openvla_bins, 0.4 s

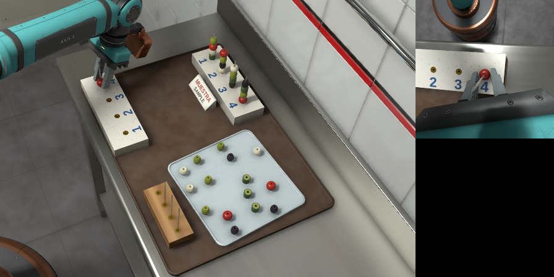R -283 -156 1460, -32 75 58, -67 -61 42, 26. Camera 1132, 5 -61 -79

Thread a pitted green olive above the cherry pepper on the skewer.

132 122 126 128 128 128 74
